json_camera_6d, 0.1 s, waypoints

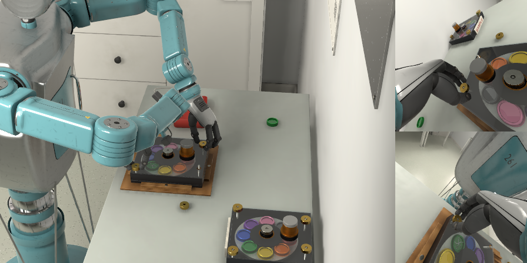R -167 90 1792, 0 82 58, -98 -11 15, 16, tips 16 32 124, 24 63 125, 6 61 124. L 15 31 1877, 1 82 58, -75 -38 54, 27, tips 15 -25 124, 24 -68 125, 6 -68 125. Base. Camera 1150, -1 -82 -57
{"right": {"position": [-0.167, 0.090, 1.792], "rotation": [-0.183, 0.567, -0.803, -0.983, -0.105, 0.150], "gripper": 0.016, "thumb": [0.016, 0.032, 0.124], "index": [0.024, 0.063, 0.125], "middle": [0.006, 0.061, 0.124]}, "left": {"position": [0.015, 0.031, 1.877], "rotation": [-0.661, 0.439, -0.608, -0.750, -0.378, 0.543], "gripper": 0.027, "thumb": [0.015, -0.025, 0.124], "index": [0.024, -0.068, 0.125], "middle": [0.006, -0.068, 0.125]}, "base": [0.000, 0.000, 0.000]}

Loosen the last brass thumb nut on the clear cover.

{"right": {"position": [-0.167, 0.090, 1.791], "rotation": [0.007, 0.573, -0.820, -1.000, 0.012, 0.000], "gripper": 0.001, "thumb": [0.017, 0.045, 0.120], "index": [0.023, 0.056, 0.123], "middle": [0.007, 0.058, 0.122]}, "left": {"position": [0.017, 0.030, 1.875], "rotation": [-0.786, 0.361, -0.502, -0.618, -0.447, 0.647], "gripper": 0.027, "thumb": [0.015, -0.025, 0.124], "index": [0.024, -0.068, 0.125], "middle": [0.006, -0.067, 0.125]}, "base": [0.000, 0.000, 0.000]}
